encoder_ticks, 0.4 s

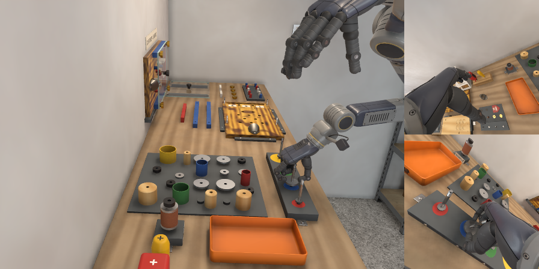R joints 6 -31 -5 116 -9 -48 11, 326 -211 32, 0 0 -100, 98 -18 0, 21, tips 17 22 107, 17 70 108, 7 45 64, -10 43 57, -22 41 52. L joints -59 93 53 97 -75 -97 -33, 506 106 461, 0 0 -100, -100 0 0, 96, tips 15 12 123, 21 -106 124, 4 -106 125, -13 -107 122, -28 -104 102. Torso joints 737. Base. Camera 821 569 574, -24 -88 -41, -97 24 4
2121,1696,1993,3370,1946,1497,2171,21,17,22,107,17,70,108,7,45,64,-10,43,57,-22,41,52,1382,3101,2647,3148,1200,948,1677,96,15,12,123,21,-106,124,4,-106,125,-13,-107,122,-28,-104,102,737,0,0,2048

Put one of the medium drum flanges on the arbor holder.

2119,1723,1986,3505,1953,1334,2153,31,16,15,108,16,78,108,7,45,71,-10,39,61,-22,40,55,1382,3101,2647,3148,1200,948,1678,96,15,12,123,21,-106,124,4,-106,125,-13,-107,122,-28,-104,102,737,0,0,2048
